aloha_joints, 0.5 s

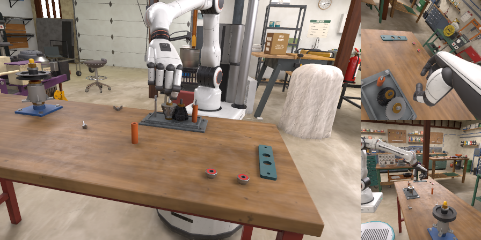R joints 6 2 107 20 58 -82, 597 57 123, 1 -2 -100, 74 68 0, 16, tips 25 40 154, 25 93 157, 9 62 105, -14 57 94, -31 56 85. Torso joints 357. Base. Camera 1264 429 334, -84 -41 -35, -46 89 5
[0.102, 0.030, 1.867, 0.344, 1.013, -1.439, 0.11, 0.025, 0.040, 0.154, 0.025, 0.093, 0.157, 0.009, 0.062, 0.105, -0.014, 0.057, 0.094, -0.031, 0.056, 0.085, 0.357, 0.000, 0.000, 0.000]

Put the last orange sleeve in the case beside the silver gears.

[0.170, 0.345, 1.532, 0.328, 1.063, -1.463, 0.11, 0.025, 0.040, 0.154, 0.025, 0.093, 0.157, 0.009, 0.062, 0.105, -0.014, 0.057, 0.094, -0.030, 0.056, 0.085, 0.357, 0.000, 0.000, 0.000]
